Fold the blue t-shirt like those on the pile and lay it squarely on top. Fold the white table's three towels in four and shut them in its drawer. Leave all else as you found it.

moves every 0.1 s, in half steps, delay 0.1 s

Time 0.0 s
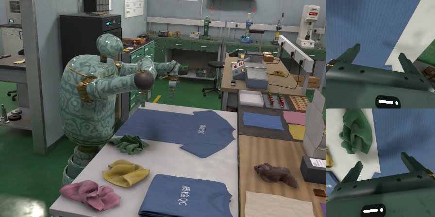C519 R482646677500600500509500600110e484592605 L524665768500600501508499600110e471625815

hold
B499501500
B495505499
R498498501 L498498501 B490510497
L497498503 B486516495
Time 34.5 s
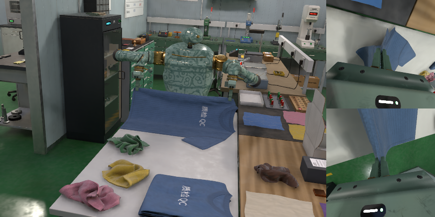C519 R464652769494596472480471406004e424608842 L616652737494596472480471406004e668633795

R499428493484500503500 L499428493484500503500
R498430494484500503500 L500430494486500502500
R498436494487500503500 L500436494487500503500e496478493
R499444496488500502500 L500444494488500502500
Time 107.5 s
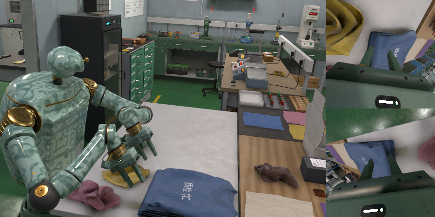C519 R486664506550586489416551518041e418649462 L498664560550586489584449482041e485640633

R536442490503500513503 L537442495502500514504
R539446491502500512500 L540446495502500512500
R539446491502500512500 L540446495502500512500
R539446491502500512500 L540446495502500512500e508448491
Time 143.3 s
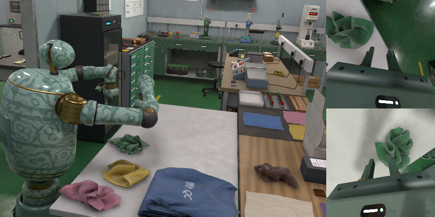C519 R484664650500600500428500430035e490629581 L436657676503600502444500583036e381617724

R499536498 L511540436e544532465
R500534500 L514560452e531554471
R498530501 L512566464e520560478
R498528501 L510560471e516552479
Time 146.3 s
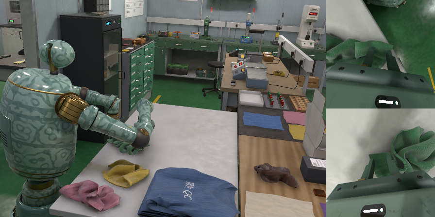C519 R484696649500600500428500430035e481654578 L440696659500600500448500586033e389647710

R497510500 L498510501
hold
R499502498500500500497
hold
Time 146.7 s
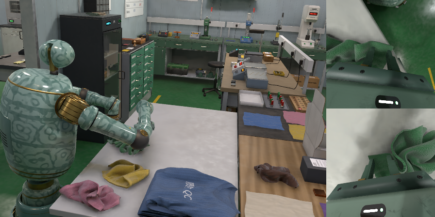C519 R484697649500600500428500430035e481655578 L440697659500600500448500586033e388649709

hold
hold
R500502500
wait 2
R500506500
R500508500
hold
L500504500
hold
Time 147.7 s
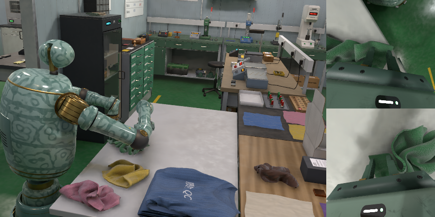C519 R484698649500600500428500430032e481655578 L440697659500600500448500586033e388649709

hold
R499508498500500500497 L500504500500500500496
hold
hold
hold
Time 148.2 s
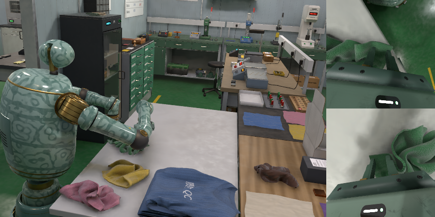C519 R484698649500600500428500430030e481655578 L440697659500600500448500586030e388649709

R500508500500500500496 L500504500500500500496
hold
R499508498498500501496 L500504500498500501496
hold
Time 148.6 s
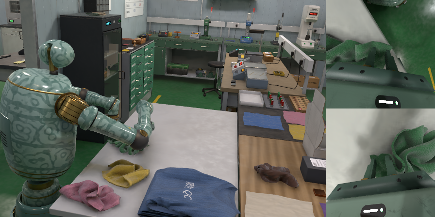C519 R484698649500600500428501430022e481655578 L440697659501600500448500586022e388649709

hold
hold
R500508500500500500496 L498504501500500500497
L498504501500500500497
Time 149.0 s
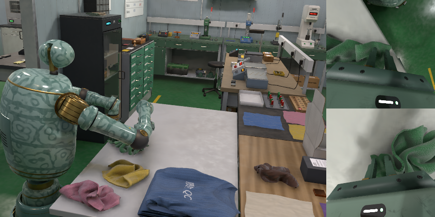C519 R484698649500600500428500430019e481655578 L440697659500600500448500586019e388649709

hold
L499504498
R499508498500502500497 L499504498501500502495
hold
L500504500500500500500
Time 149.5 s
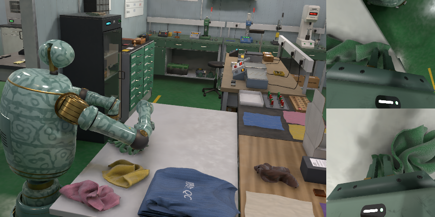C519 R484698649500600500428500431016e481655578 L440697659500600500448500586015e388649709

hold
R499508498498500501492 L498504501500500500493
R499508498498500501492 L500504500500500500493
hold
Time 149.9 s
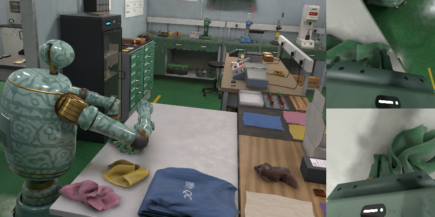C519 R484698649500600500428500431007e481655578 L440697659500600500448500586007e388649709

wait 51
R500500497 L500492500
R500492497 L498480501
R500480500 L498464501500502500495
R498466501502500499495 L500452506503506500500e509470508
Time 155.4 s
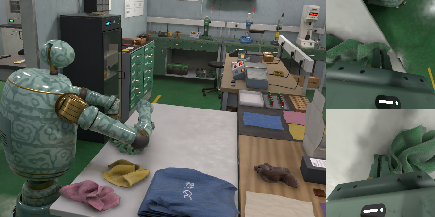C519 R484697649500600500428500431007e481654578 L440696659500600500448500586006e389647710

R500456500503500497500 L500448513507514499500
R500452500503500497500 L501452520509522498500
R498450501503500495500e510476499 L502452524510524499500
R497450503506502492500 L503452526510524499500
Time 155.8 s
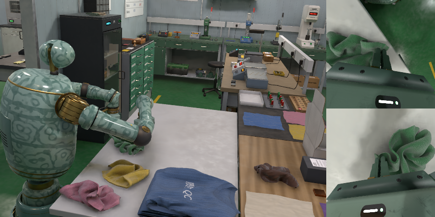C519 R484689649501600502428502431004e484649578 L440686662501600504456497590004e390640712

R497450503506502492500 L503452526512526498500
R497450503506502492500 L501454526512526498500
R498450504506502492500 L501452526512526498500
R498450504508502494500 L503452526512526498500e499470508
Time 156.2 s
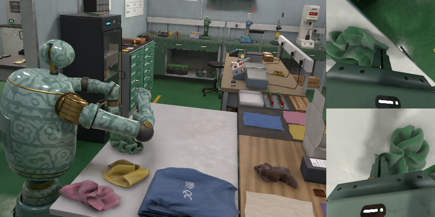C519 R483677650508599506427510432004e487642578 L441674668504599512475490596004e391629715

R497448503508502494500 L503452526512526498500e498472507
R498450501506502492500 L503452526512526498500e496470508
R497448503506502492500 L502452524512526498500e495468507
R498450504506502492500 L502452524512524498500
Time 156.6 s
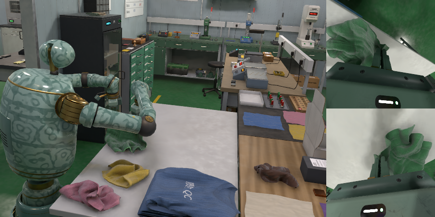C519 R483668651513599511427517434004e488637578 L442665673508598518491483598004e390625716

R500450503506502492500 L503452526512524498500
R498450501506502492500 L503452526512526498500
R497448503508502494500 L505452525512526498500
R497448503509500492500e504474505 L504452523512526498500e489464509
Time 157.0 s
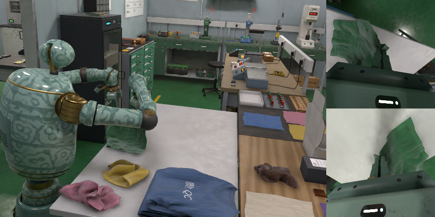C519 R483658651518597515427524436004e490629578 L443656678513596523509475597004e389618718

R498448504508502491500 L502452524512526498500e486464509
R498450504506502492500 L502452524512526498500e484462509
R497448503506502492500 L505450525512526498500e484466509
R497450503506502492500 L504452523512524498500e484472509
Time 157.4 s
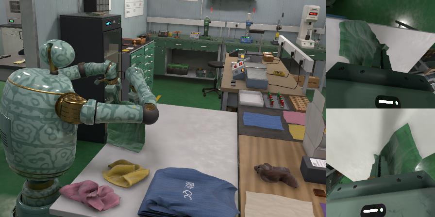C519 R483647652524595519428531438004e491623579 L444645683519594528526468591004e386611720

R500448503508502491500 L504452523512524498500e484474509
R500448503509502492500 L505450525512526498500e481472508
R498448501508502494500 L505450525510526497500
R497448503506502492500 L504450523510526497500
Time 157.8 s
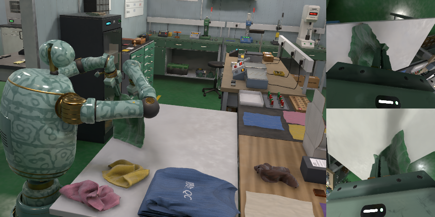C519 R483636653530592524429538441004e491616579 L445635688525592531541460582004e382605721

R497450503506502492500 L502452524512526498500
R497450503508502491500 L504452523512526498500e485480504
R498448501508502491500 L505452522512524498500e484482506
R498448501506502492500 L504452523512524498500e484486506
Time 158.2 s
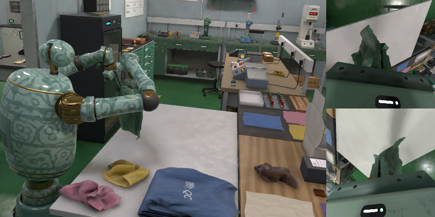C519 R482626654535589528430545444004e490608579 L446625693533589532555454570004e379602723

R497452503508502494500 L502454521510524497500e487488503
R497460503506500495500 L501462517509520498500e487486503
R498470501503500495500 L503470513507514499500
R500478500503500495500 L502478509504510499500
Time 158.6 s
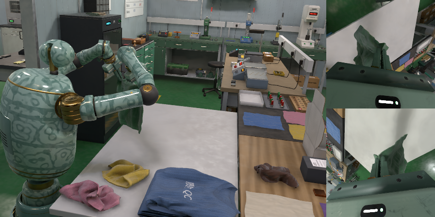C519 R482616654539586531432550446004e489601580 L446616698539586533564449557004e376599724

R500488500 L501488504
L498496501502502499500
hold
hold
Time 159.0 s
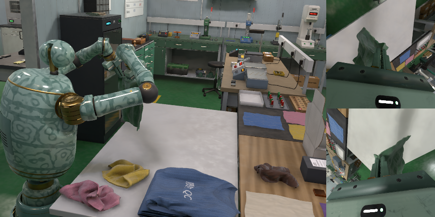C519 R482613654541585532433552447004e489599580 L447613699541585532566448553004e375598724

hold
hold
hold
hold
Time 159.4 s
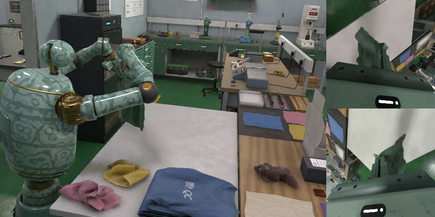C519 R482613654541585532433552447004e489600580 L447613699541585533566447553004e375598724

hold
hold
hold
hold
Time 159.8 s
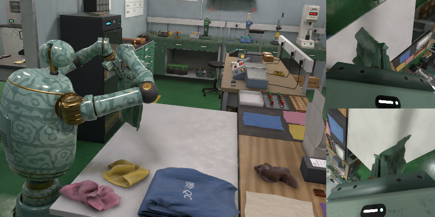C519 R482613654541585532433552447004e489600580 L447613699541585533566447553004e375598724

hold
hold
hold
hold
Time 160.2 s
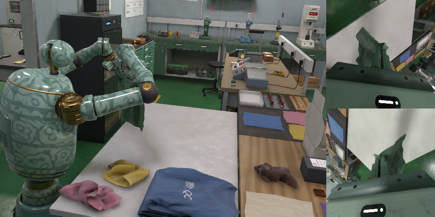C519 R482613654541585532433552447004e489600580 L447613699541585533566447553004e375598724

hold
hold
hold
hold
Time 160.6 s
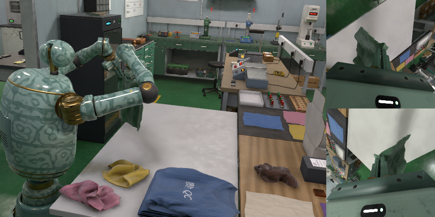C519 R482613654541585532433552447004e489600580 L447613699541585533566447553004e375598724

hold
hold
hold
hold
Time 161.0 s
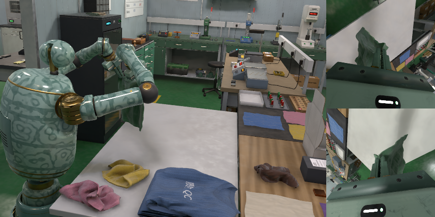C519 R482613654541585532433552447004e489600580 L447613699541585533566447553004e375598724

hold
hold
hold
hold
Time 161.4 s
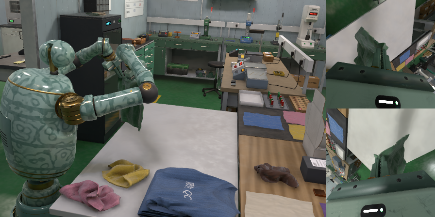C519 R482613654541585532433552447004e489600580 L447613699541585533566447553004e375598724

hold
hold
hold
hold
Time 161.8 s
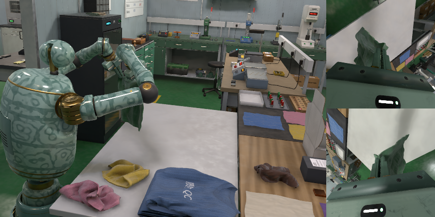C519 R482613654541585532433552447004e489600580 L447613699541585533566447553004e375598724

hold
hold
hold
hold
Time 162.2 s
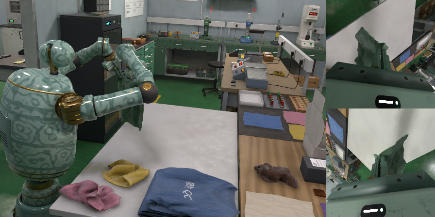C519 R482613654541585532433552447004e489600580 L447613699541585533566447553004e375598724

hold
hold
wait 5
B500501499
B501505496
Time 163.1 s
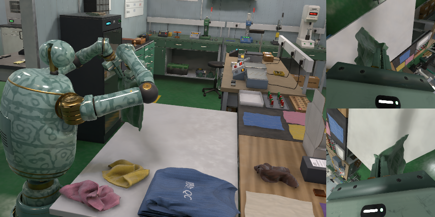C519 R482613654541585532433552447004e489600580 L447613699541585533566447553004e375598724

B503512490
L498500501 B505520483
L500500503500502500500 B506528476
L498500501 B508535470
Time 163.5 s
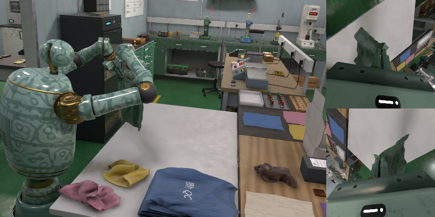C519 R482613655542585531432553449004e487600580 L448613701542585532568447551004e377598728

B510541464
B512547459
B514552454
B515557449
